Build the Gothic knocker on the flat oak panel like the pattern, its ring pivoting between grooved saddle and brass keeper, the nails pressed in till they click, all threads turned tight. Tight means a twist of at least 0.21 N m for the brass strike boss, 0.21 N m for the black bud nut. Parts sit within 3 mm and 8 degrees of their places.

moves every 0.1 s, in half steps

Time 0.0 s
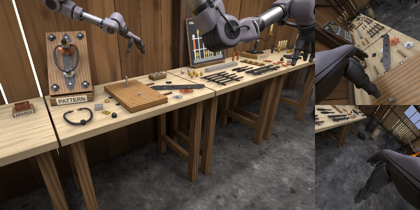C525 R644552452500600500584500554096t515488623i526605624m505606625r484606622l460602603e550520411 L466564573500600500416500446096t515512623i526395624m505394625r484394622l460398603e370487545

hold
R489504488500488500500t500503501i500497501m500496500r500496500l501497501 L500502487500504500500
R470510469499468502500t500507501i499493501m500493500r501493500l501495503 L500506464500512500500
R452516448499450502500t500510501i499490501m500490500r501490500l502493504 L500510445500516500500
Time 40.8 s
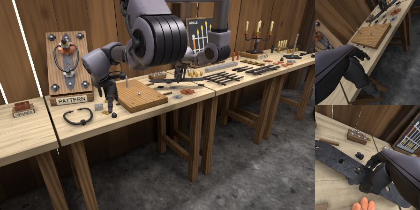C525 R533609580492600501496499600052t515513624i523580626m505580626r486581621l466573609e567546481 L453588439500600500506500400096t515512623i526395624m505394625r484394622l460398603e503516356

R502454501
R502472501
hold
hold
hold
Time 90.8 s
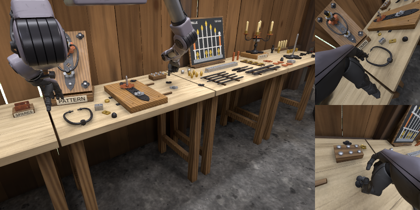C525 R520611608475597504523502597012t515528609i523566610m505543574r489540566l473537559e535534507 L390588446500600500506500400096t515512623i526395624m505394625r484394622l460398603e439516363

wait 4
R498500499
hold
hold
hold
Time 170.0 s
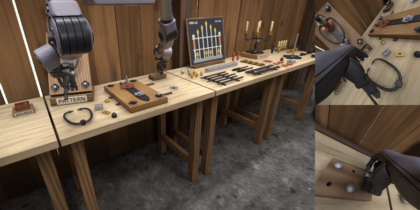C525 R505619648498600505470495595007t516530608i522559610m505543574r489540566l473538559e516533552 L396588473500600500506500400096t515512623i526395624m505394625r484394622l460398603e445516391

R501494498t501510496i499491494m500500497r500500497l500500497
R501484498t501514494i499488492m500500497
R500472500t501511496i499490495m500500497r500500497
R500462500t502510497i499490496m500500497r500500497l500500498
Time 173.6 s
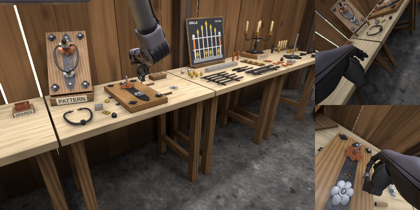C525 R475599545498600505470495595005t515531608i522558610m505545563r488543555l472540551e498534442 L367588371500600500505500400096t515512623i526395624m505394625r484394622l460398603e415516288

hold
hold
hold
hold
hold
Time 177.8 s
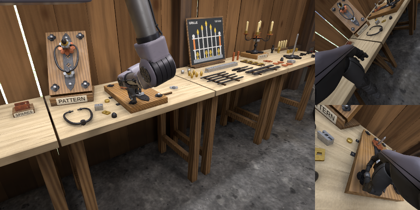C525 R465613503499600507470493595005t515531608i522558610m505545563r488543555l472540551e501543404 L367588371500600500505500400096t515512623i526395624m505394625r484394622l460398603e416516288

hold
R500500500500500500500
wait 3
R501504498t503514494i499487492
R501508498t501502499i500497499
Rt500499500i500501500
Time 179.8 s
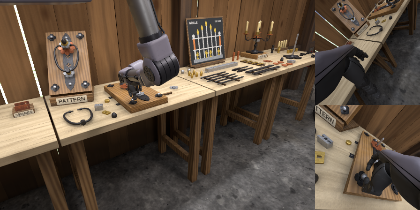C525 R466610503497600505470494595010t516529608i522563609m505544573r489540565l473538559e504542405 L367588371500600500505500400096t515512623i526395624m505394625r484394622l460398603e416516288

Rm500500501r500500501
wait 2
Rt500501500i500499500
Rt500505500i500495500
hold
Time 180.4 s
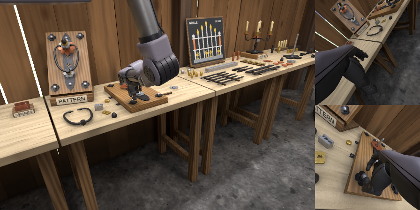C525 R466610503497600505470494595008t516530608i522562609m505544574r489540566l473538559e503542404 L367588371500600500505500400096t515512623i526395624m505394625r484394622l460398603e416516288

Ri500495500
Rt500502500i500495500
R500502500t500502500
R500506500t500502500
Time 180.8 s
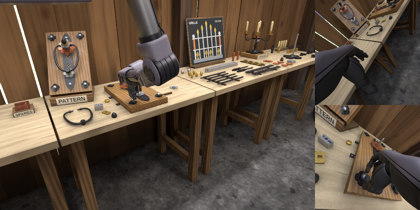C525 R466610503497600505470494595001t516534608i522556609m505544574r489540566l473538559e503542405 L367588371500600500505500400096t515512623i526395624m505394625r484394622l460398603e416516288

R500512500t500503500
R500518496t501503498i500496498m500500499r500500499
R501524489t501507497i499491495m500500497r500500497l500500498
R503532486t502512494i499486491
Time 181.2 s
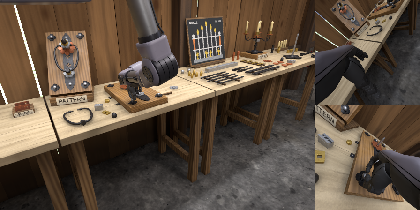C525 R465612503497600506470493595000t516538605i521553607m505544573r489540565l473538559e502542404 L367588371500600500505500400096t515512623i526395624m505394625r484394622l460398603e416516288

R504538482t502513495i499486492m500500497r500500497l500500497
R504534484t501511496i499489494m500500497r500500497
R504530484497502501500t501510497i499490495m500500497l500500498
R504532482t499498504i500504504m500500504r500500504l500500503
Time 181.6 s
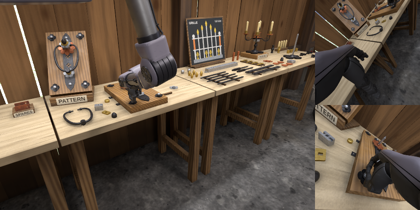C525 R465614503496600507470492595000t516540604i521551606m505544569r489540561l473538556e502543404 L367588372500600500505500400096t515512623i526395624m505394625r484394622l460398603e416516288

R504528482t499497504i500502503
R504514488t499495504i500504504
R503496495t499492504i501507504l500500501
R502482501t499490504i501509504
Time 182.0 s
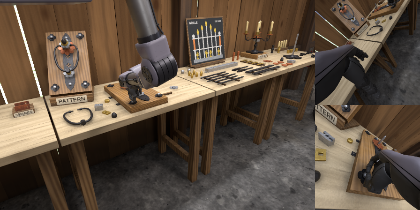C525 R466614502497600505470494595000t516538606i522554607m505544574r489540566l473538559e502543404 L367588371500600500505500400096t515512623i526395624m505394625r484394622l460398603e416516288

R499472506i501509502
R498476508i501504501
hold
R500500500
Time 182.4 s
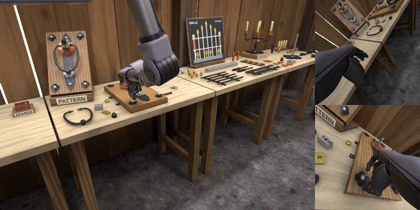C525 R466610503497600505470494595007t515531608i522562610m505544574r489540566l473538559e504542404 L367588371500600500505500400096t515512623i526395624m505394625r484394622l460398603e416516288

hold
hold
hold
R500480500t500498500i500502500
R500464500t500495500i500505500
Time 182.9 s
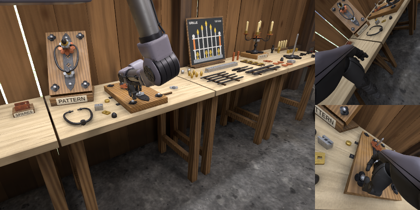C525 R465610503497600505470494595008t515531608i522562610m505544574r489540566l473538559e504542404 L367588371500600500505500400096t515512623i526395624m505394625r484394622l460398603e416516288

R500474500t500495500
R500492500
hold
hold
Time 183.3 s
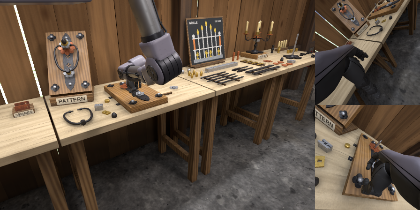C525 R465605503497600505470494595015t515526608i523567610m505544574r489540566l473538559e506541404 L367588371500600500505500400096t515512623i526395624m505394625r484394622l460398603e416516288

hold
B504497500
B511491500
B520484500
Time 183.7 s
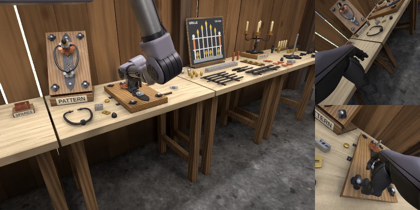C525 R466605506497600505470494595015t515526608i523567610m505544574r489540566l473538559e506541407 L367588374500600500505500400096t515512623i526395624m505394625r484394622l460398603e416516291

B528477500
B535471500
B540467500
B546463501
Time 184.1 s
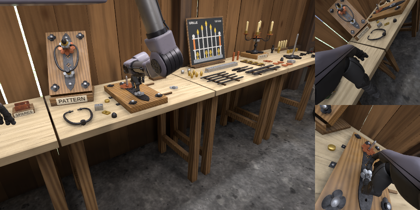C525 R469605527497600505470494595015t515526608i523567610m505544574r489540566l473538559e509541425 L370588395500600500505500400096t515512623i526395624m505394625r484394622l460398603e418516309

B549460501
B552457500
B553456500
B553457500
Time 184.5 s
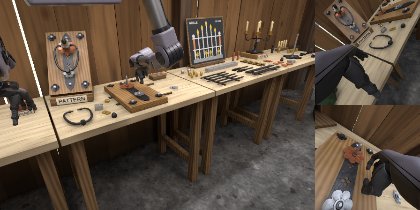C525 R472605555497600505470494595015t515526608i523567610m505544574r489540566l473538559e512541453 L374588423500600500506500400096t515512623i526395624m505394625r484394622l460398603e422516337

B551458500
B547461500
B545463501
R500500500 B540468501
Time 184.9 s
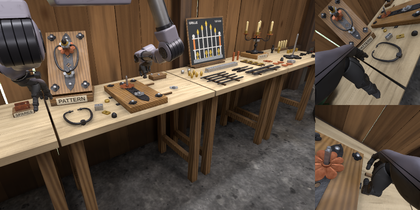C525 R476605582497600505470494595015t515526608i523567610m505544574r489540566l473538559e516541480 L377588450500600500506500400096t515512623i526395624m505394625r484394622l460398603e426516364

B533474500
B525479500
B518485500
B510492500
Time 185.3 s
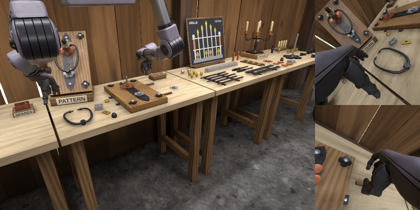C525 R477605595497600505470494595015t515526608i523567610m505544574r489540566l473538559e518541495 L379588463500600500506500400096t515512623i526395624m505394625r484394622l460398603e428516379

hold
hold
hold
hold
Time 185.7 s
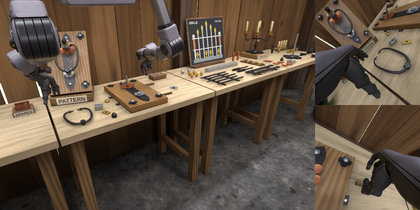C525 R477605594497600505470494595015t515526608i523567610m505544574r489540566l473538559e518541496 L379588462500600500506500400096t515512623i526395624m505394625r484394622l460398603e428516380

hold
hold
R505496525
R513492554
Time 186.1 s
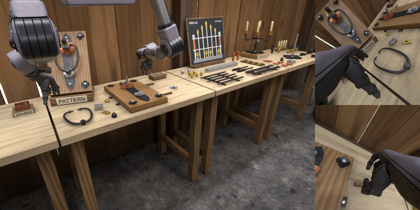C525 R478605598497600505470494595015t515526608i523567610m505544574r489540566l473538559e518541497 L379588462500600500506500400096t515512623i526395624m505394625r484394622l460398603e428516380

R521488580
R522490589
R523490597
R524492599
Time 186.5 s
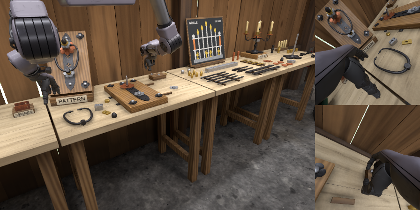C525 R482603615496600505470494595015t515526608i523567610m505544574r489540566l473538559e517539514 L379588462500600500506500400096t515512623i526395624m505394625r484394622l460398603e428516380

R523496597
R523500592
R518506576
R513510554
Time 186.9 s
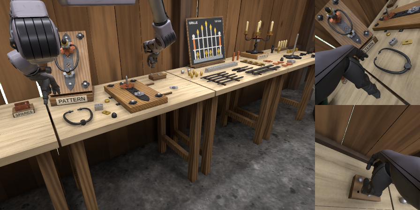C525 R487603635496600505470494595015t515526608i523567610m505544574r489540566l473538559e511535531 L379588463500600500506500400096t515512623i526395624m505394625r484394622l460398603e428516380

R508510524501502498500
R502504505
hold
hold
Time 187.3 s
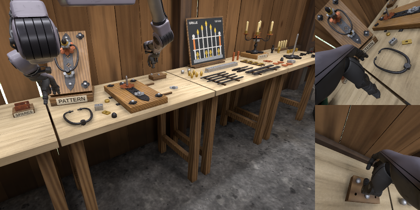C525 R488604637497600505471494595015t515526608i523567610m505544574r489540566l473538559e509534534 L379588462500600500506500400096t515512623i526395624m505394625r484394622l460398603e428516380

R500526500
R500552500
R498558499
R500548500
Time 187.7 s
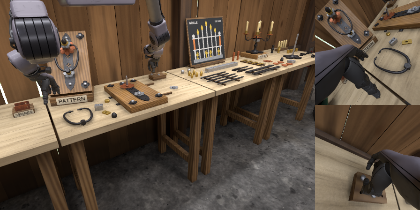C525 R488614637497600505471494595015t515526608i523567610m505544574r489540566l473538559e504534537 L379588462500600500506500400096t515512623i526395624m505394625r484394622l460398603e428516380

R502540501500498500500
R499530502t500502500i500498500
R498518499500500500500t500505500i499494500
R500506500t500505500
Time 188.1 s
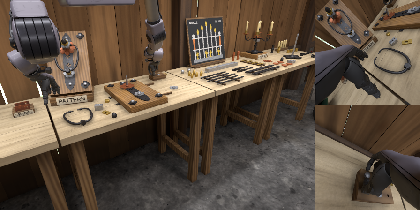C525 R488619637497600505470494595011t515528608i522564610m505544574r489540566l473538559e499533541 L379588462500600500506500400096t515512623i526395624m505394625r484394622l460398603e428516380

Ri499494499
R500502500i499494499
Ri500494499
Rt500500499i500498499
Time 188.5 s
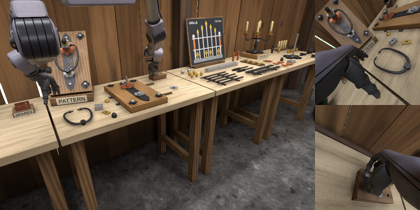C525 R488619637497600505470494595007t515530608i522558610m505544574r489540566l473538559e499533541 L379588462500600500506500400096t515512623i526395624m505394625r484394622l460398603e428516380

Rt501506497i500494496m500500497r500500498l500500498
R501500498t502512495i499489493r500500497
R500492500t501509497i499492495m500500497l500500497
R500484500t501506499i499493498m500500497r500500497
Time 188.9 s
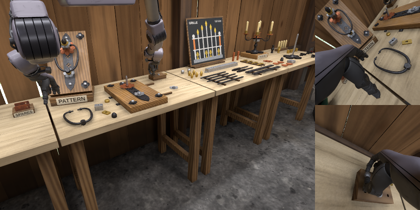C525 R487618637497600505470494595005t515531607i522558609m505544571r489540563l473538557e499533541 L379588462500600500506500400096t515512623i526395624m505394625r484394622l460398603e428516380

R502476501m500500497r500500497l500500498
R501470498m500500497l500500498
R500464500m500500497r500500497l500500498
R500462500
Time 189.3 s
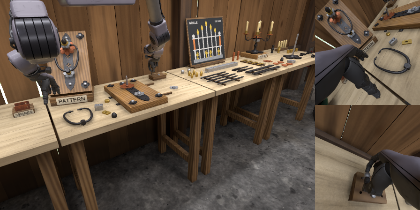C525 R488611637497600505470494595005t515531608i522557610m505544567r489540560l473538554e504534537 L379588462500600500506500400096t515512623i526395624m505394625r484394622l460398603e428516380

R500474500i500494496m500500497r500501497l500501498
hold
Rm500500497r500501498l500501498
hold
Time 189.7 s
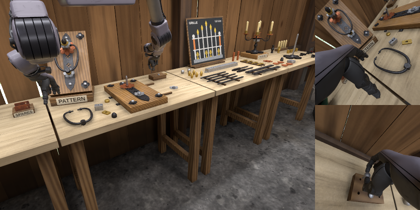C525 R488609637497600505470494595005t515531608i522557610m505544565r488541557l473539553e506534536 L379588462500600500506500400096t515512623i526395624m505394625r484394622l460398603e428516380

R498498499
R487490487500492500500m500501499r500501499l500501499
R470482471500482500500
R450482453500472500500
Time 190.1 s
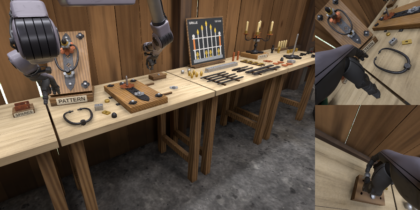C525 R483606633497600505462494592006t515531608i522557610m505545563r488542556l472540551e508535533 L379588462500600500506500400096t515512623i526395624m505394625r484394622l460398603e428516380

R433484437500464500500t502508497i499492496
R423488430500460500500t502510496i499491495
R420490427500456500500t503511495i499490494
R422492428499456502500t503513495i499488493
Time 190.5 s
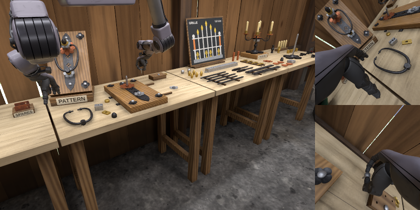C525 R467604618496600504436494577005t514531608i522557610m505545563r488543556l472540551e509539523 L379588462500600500506500400096t515512623i526395624m505394625r484394622l460398603e428516380

R423494430499458502500t503514494i499487492
R419496428499456502500i499486491
R420496427499456502500
R424498428498458499500
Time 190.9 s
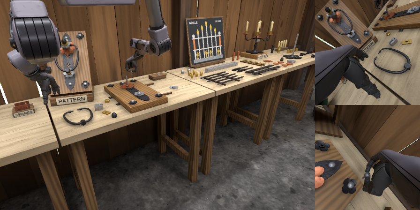C525 R450603602494600503416494553005t514531608i522557610m505545563r488543556l472540551e504542516 L379588462500600500506500400096t515512623i526395624m505394625r484394622l460398603e428516380

R422498428498456499500
R421500429499456502500
R421500429499456502500
R421502429500458500500
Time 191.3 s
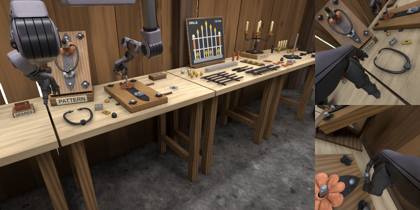C525 R434603587494600501403494524005t514531608i522557610m505545563r488543556l472540551e494545511 L379588462500600500506500400096t515512623i526395624m505394625r484394622l460398603e428516380

R421504429500458500500
R428510435498462499500
R438514445497466501500t504514493
R463520466499478502500
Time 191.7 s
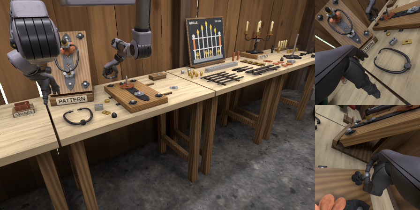C525 R419605574494600499400494497005t514531608i522557610m505545563r488543556l472540551e480545506 L378588462500600500506500400096t515512623i526395624m505394625r484394622l460398603e428516380

R487524487500492500500
R499516497
hold
hold
hold
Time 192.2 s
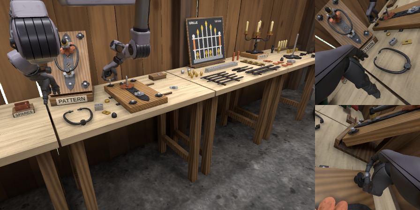C525 R419608573494600499400494496005t514531608i522557610m505545563r488543556l472540551e478545506 L379588462500600500506500400096t515512623i526395624m505394625r484394622l460398603e428516380

R502502501499500502500t505519491i499483488
R501504503498500504500t505520490i499482487
R501504503t505521490i498480487
R500506500497500501500
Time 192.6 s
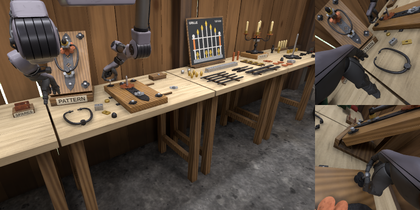C525 R419609573492600498400492496005t514531608i522557610m505545563r488543556l472540551e479545507 L379588462500600500506500400096t515512623i526395624m505394625r484394622l460398603e428516380

R500506500
R500506500500500500500
R500508500
R501510498
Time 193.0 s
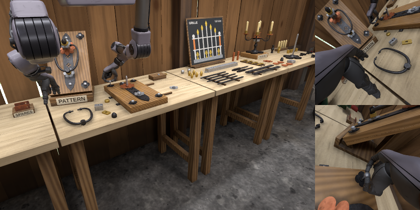C525 R419610573492600498400492496005t514531608i522557610m505545563r488543556l472540551e479545508 L379588462500600500506500400096t515512623i526395624m505394625r484394622l460398603e428516380

R500508500
hold
R500504500
R500506500
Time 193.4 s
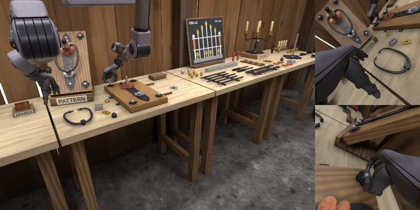C525 R419612573492600498400492496005t514531608i522557610m505545563r488543556l472540551e479545508 L379588462500600500506500400096t515512623i526395624m505394625r484394622l460398603e428516380

R500508500
R504510497
R504514496
R504518497
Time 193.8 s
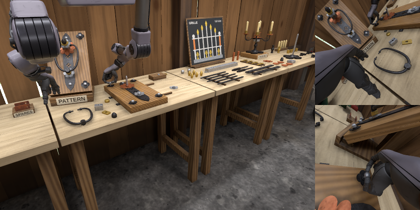C525 R419613573492600498400492496005t514531608i522557610m505545563r488543556l472540551e479545508 L379588462500600500506500400096t515512623i526395624m505394625r484394622l460398603e428516380

R503514499t507521489i499480485
hold
hold
R500500500
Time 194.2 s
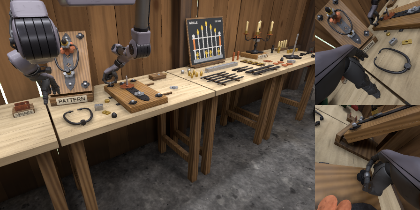C525 R419613573492600498400492496005t515531608i522557610m505545563r488543556l472540551e479545508 L379588462500600500506500400096t515512623i526395624m505394625r484394622l460398603e428516380

hold
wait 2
R501504498t504514494i499487492
R502508496t501502499i500497499
Rt500499500i500501500
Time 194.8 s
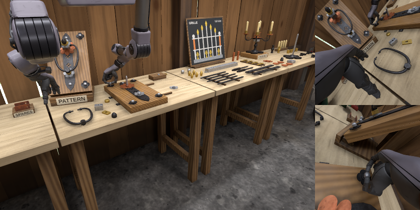C525 R419614573492600498400492496005t515531608i522557610m505545563r488543556l472540551e479545508 L379588462500600500506500400096t515512623i526395624m505394625r484394622l460398603e428516380

R502506496
R502492496501500498500t500499500i500501500
R501478498500500496500t500499500i500501500
R499478502t500496500i500504500
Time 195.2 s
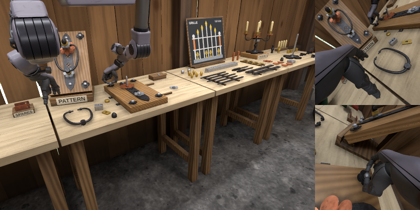C525 R419612573494600498400494496008t515530608i522559610m505545563r488543556l472540551e479545507 L379588462500600500506500400096t515512623i526395624m505394625r484394622l460398603e428516380

R499486506t500497500i500505500m500499503r500499502l500499502
Rt501499500m500500506r500499505l500499504
Rt501502500i500502499m500500506r500499506l501498505
Rm500500506r500499506l500499505
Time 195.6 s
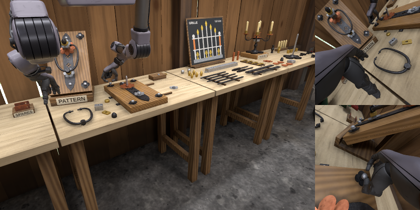C525 R419610573494600498400494496012t515528608i522564610m505544568r488541560l473539555e478545507 L379588462500600500506500400096t515512623i526395624m505394625r484394622l460398603e428516380

Rm500499505r500499505l500499504
Rt500502500i500498500m500499505r500499504l500500503
Rt500504500i499495500
Rt500504500l500500501
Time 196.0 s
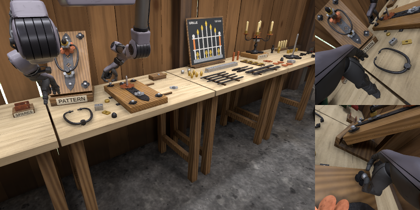C525 R419610573494600498400494496008t515530608i522562610m505543574r489540566l473538559e478545508 L379588462500600500506500400096t515512623i526395624m505394625r484394622l460398603e428516380

Ri499495500
Rt500502500i499495500
Rt500502500
Rt500503500
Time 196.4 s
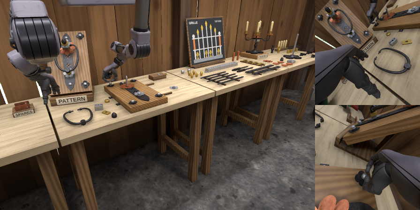C525 R419610573494600498400494496001t515534608i522556610m505543574r489540566l473538559e478545508 L379588462500600500506500400096t515512623i526395624m505394625r484394622l460398603e428516380

R500506500t500504500
R500512500t500499500
R502518496t501503499i500496498m500500499r500500499l500500499
R506524492t501507497i499492495m500500497r500500497l500500497
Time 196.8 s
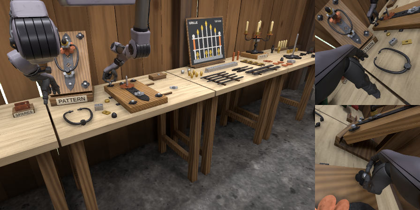C525 R419611574494600498400494496000t516536607i522555609m505543574r489540566l473538559e478545508 L379588463500600500506500400096t515512623i526395624m505394625r484394622l460398603e428516380

R510532489500500500500t502512495i499488493
R512538486t502515494i499486492m500500497r500500497
R508534488t501511496i499490495m500500497r500500497l500500498
R509530487t501509497i499491496m500500497l500500498
